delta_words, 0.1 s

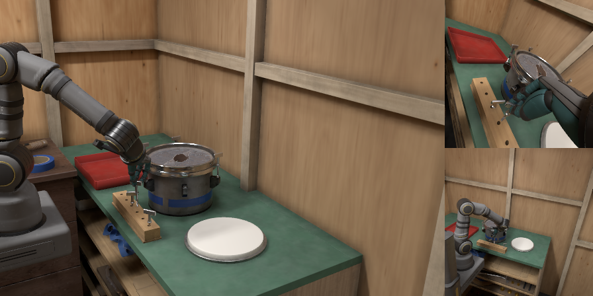R -225 489 1148, -20 96 17, 49 -5 87, 2, tips 12 31 104, 21 43 106, 6 48 105. Base. Camera 618, 1 32 95, 100 -2 0

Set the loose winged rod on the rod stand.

R left 1 down 4 tipaway 0 close 2t502511496i498493497m500496498 B500500500
